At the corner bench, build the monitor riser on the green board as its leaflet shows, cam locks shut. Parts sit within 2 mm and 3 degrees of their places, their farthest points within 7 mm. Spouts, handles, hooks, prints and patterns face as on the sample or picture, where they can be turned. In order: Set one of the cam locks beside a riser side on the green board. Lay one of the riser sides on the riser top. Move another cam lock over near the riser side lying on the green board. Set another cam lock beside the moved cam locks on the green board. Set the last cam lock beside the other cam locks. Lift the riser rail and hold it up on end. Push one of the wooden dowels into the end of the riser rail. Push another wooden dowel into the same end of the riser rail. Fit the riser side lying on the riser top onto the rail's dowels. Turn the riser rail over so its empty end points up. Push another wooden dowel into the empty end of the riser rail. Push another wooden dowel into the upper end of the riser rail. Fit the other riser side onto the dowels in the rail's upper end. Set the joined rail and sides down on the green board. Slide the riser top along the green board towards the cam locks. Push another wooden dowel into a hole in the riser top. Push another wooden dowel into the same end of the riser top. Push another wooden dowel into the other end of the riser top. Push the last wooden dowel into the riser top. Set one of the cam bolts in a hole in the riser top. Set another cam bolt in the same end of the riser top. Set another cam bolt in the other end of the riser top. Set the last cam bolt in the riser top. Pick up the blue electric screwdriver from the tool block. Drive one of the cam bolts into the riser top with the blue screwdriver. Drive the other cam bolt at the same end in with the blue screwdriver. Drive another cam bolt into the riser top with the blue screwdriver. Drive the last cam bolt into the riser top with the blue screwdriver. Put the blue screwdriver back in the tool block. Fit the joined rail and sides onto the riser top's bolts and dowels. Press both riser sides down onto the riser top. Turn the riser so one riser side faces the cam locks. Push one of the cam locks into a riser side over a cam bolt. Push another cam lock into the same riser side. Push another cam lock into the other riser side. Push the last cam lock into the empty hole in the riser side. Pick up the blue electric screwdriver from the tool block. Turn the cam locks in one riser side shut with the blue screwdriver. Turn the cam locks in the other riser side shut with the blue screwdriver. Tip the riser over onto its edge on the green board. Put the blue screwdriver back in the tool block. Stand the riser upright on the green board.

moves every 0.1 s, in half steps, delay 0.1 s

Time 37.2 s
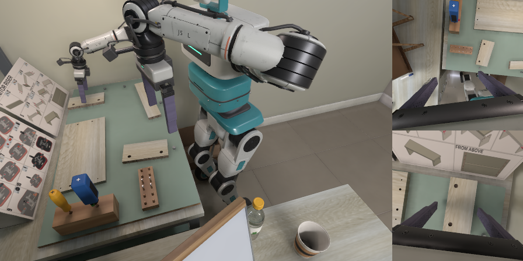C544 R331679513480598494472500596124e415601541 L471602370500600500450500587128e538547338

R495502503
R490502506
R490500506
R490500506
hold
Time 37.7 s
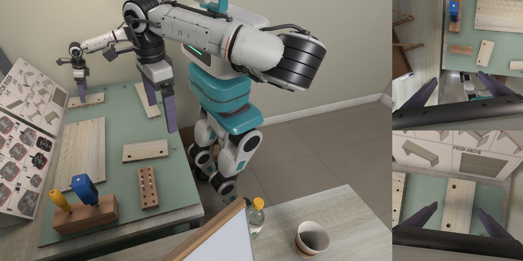C544 R330679514480598494472500596124e415601539 L471602370500600500450500587128e538547338

hold
hold
R501508502
R501520502
R501534502
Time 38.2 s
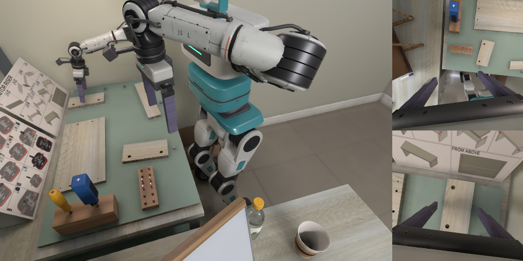C544 R329680515480598494472500596124e414601538 L471602370500600500450500587128e538547338

R502544499
R502538499
R503526501499502498460
R500512500500502500460
R500504500500500500460
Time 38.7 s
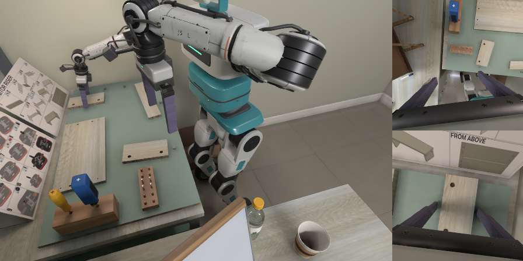C544 R330689515480598494472500596124e414605534 L471602370500600500450500587128e538547338

hold
R500500500500500500460
R499500498500500500460
R500500500500500500490
R500500500500500500490
R500500500500500500490
hold
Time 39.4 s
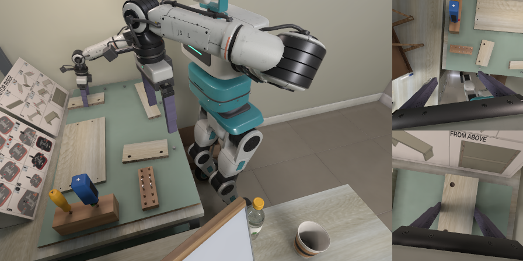C544 R330690515480598494472500596100e414605534 L471602370500600500450500587128e538547338

R500498500
R500486500
R502472499
R509456495500496500500
R524448486502488499500
R555462470502474496500
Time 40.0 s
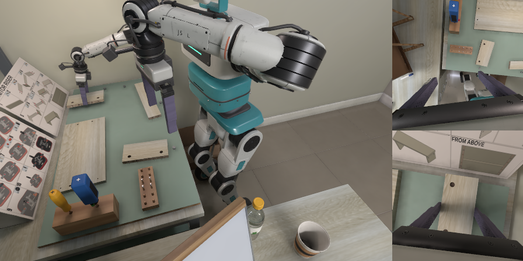C544 R330684515480598494471500596100e415603538 L471602370500600500450500587128e538547338

R587482454502460496500
R607492442502450496500
R616494437503446494500
R619496435502446492500e520484535
R617496431500444493500
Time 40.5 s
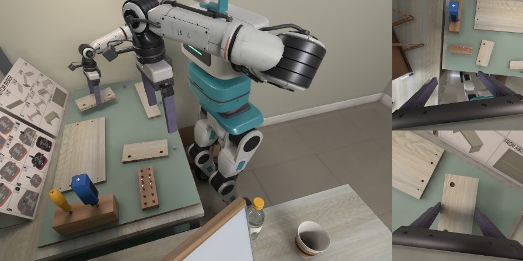C544 R354678502485599491437498578100e422599554 L471602370500600500450500587128e538547338

R596496423500444496500
R571496412498444497500
R535496394498444497500
R501494379496446498500
R483494371497446499500
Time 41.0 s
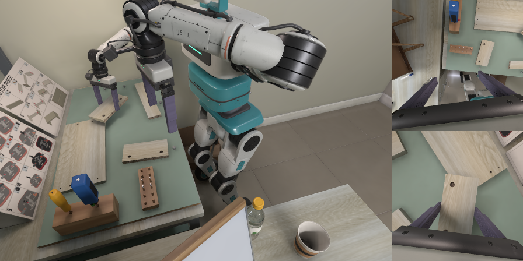C544 R376677479495599486406500535100e420600551 L471602370500600500450500587128e538547338

R477494370496446500500
R475494371494446501500
R475496378493450504500
R482506402493460504500
R487520431495472503500
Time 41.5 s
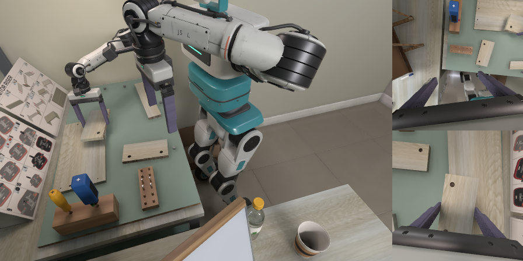C544 R371676444505598482401502484100e411604517 L471602370500600500450500587128e538547338

R491532466497486502500
R494538490
R498532501
R499520503
R501510502
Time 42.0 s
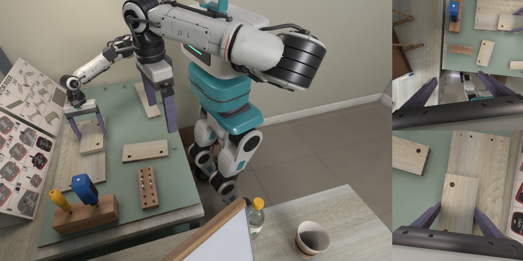C544 R369685434506598480404500471100e412608505 L471602370500600500450500587128e538547338

R500502500500498500500
hold
hold
R500500500500500500518
hold
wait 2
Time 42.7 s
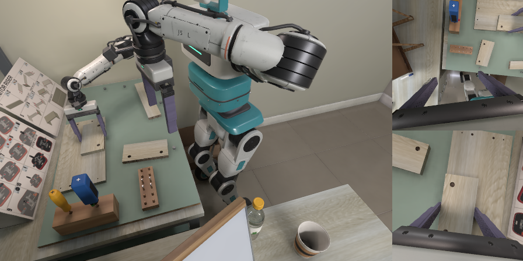C544 R369686434506598480405500470100e412608505 L471602370500600500450500587128e538547338

hold
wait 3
R500498500
R500488500
R499474503500502500500
R500458512502508499500
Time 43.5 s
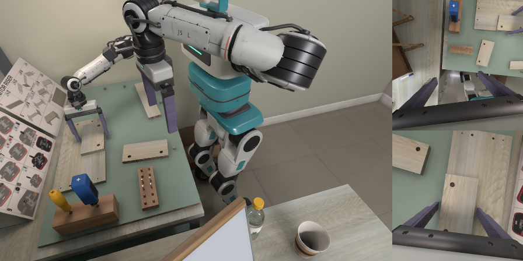C544 R369685434506598480405500470118e412607505 L471602370500600500450500587128e538547338

R500452528503516498500
R497468562506536494500
R496492595508558490500
R497506618510572489500
R496508628512578488460
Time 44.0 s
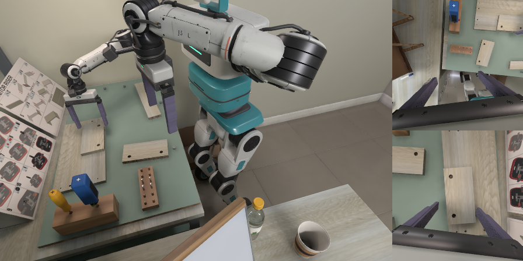C544 R368676447505598483400504498118e411604518 L471602370500600500450500587128e538547338

R496508632512580488460
R496508632511582491460
R496508632512582493500
R494508633510582494460
R494508633510582497460
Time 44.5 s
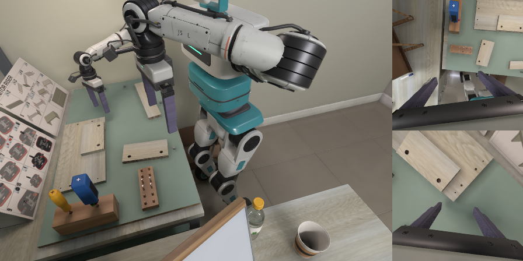C544 R367678484503600491428508569089e417601544 L471602370500600500450500587128e538547338

R495508630510582497460
R497508625510578497460
R497506618509572499475
R496504588507554500500
R497504555504534500500
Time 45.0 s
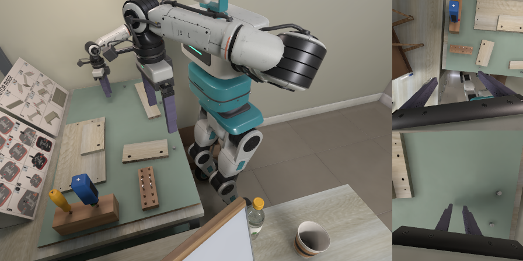C544 R366680519501600498496502600032e427596561 L471602370500600500450500587128e538547338

R499502526503516501500
hold
hold
R499500498500500500500
R498502501
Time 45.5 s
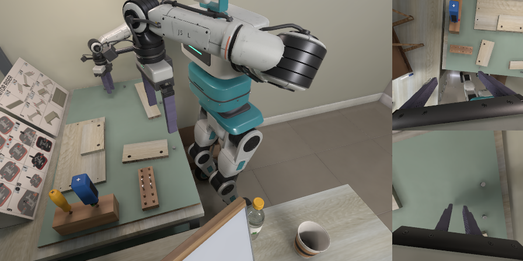C544 R365681527500600500512500599032e429595563 L471602370500600500450500587128e538547338

R488502512500502500500
R473504530500506500500
R451506554500510500500e484502481
R434510573500514500500
R432518574500514500500
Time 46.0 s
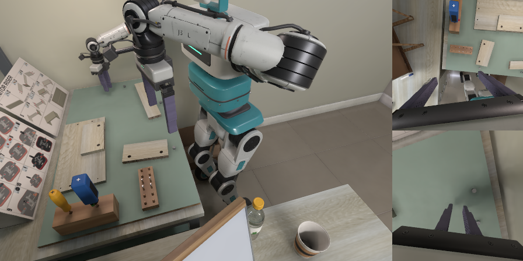C544 R357682536500600500518500598032e427596561 L471602370500600500450500587128e538547338

R443526566501512502500
R464532542
R483534519503502501468
R495526507503502501500
R499514503
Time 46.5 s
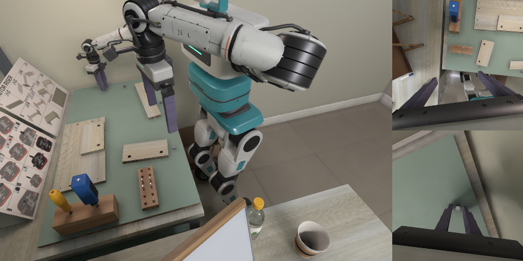C544 R347689547501600499526500597032e419602547 L471602370500600500450500587128e538547338

hold
hold
hold
hold
R500498500
R499492498
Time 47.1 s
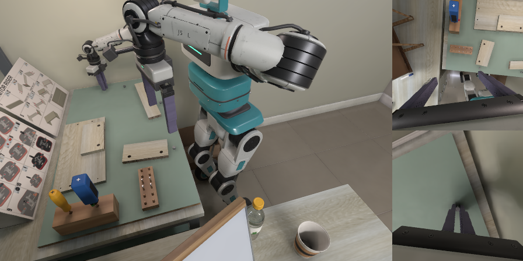C544 R347690548500600500526500597013e419602547 L471602370500600500450500587128e538547338

R501474497500498500500
R506458494500496500500
R523460480500484500500
R542474461499466498500
R565490441499450498500
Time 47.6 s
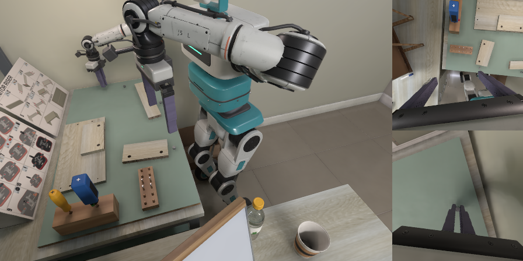C544 R350682544499600501517499599013e422598553 L471602370500600500450500587128e538547338

R584498425499438498500
R593500418499430498500
R596500414498426497500
R596502411498426497500
R595502412499426498500
